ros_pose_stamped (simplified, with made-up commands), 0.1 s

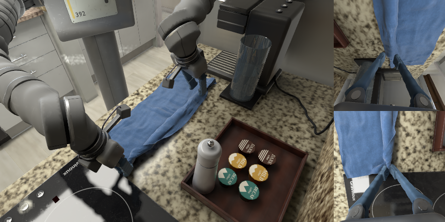R 681 -81 22, -8 26 -96, 81 58 8, 2. L 525 224 65, -16 35 -92, -96 -28 5, 27. Camera 987 -74 521, -65 26 -72, 41 91 -4
right_pose: {position: {x: 0.6813, y: -0.0808, z: 0.0221}, orientation: {x: -0.449, y: -0.883, z: -0.096, w: 0.096}}
right_gripper: {position: 0.0019}
left_pose: {position: {x: 0.5245, y: 0.2239, z: 0.0652}, orientation: {x: -0.782, y: 0.591, z: 0.172, w: 0.096}}
left_gripper: {position: 0.0265}

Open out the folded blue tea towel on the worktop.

right_pose: {position: {x: 0.6813, y: -0.0809, z: 0.0221}, orientation: {x: -0.449, y: -0.883, z: -0.096, w: 0.096}}
right_gripper: {position: 0.0042}
left_pose: {position: {x: 0.5315, y: 0.1559, z: 0.0681}, orientation: {x: -0.816, y: 0.566, z: 0.097, w: 0.058}}
